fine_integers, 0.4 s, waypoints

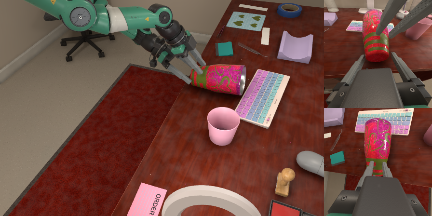R 459 107 102, 51 17 -84, -16 -94 -29, 26. L 427 134 42, 84 -26 -48, -22 -97 14, 80. Base. Camera 538 -650 675, -21 67 -71, 97 23 -7
45866,10689,10196,-27828,3405,-7312,2568,42678,13436,4210,25095,-1843,14614,8000,0,0,0

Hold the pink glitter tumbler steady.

45954,10798,9887,-28642,3174,-7051,2568,43466,13121,3693,25112,-1851,14577,8000,-1,-9,-1
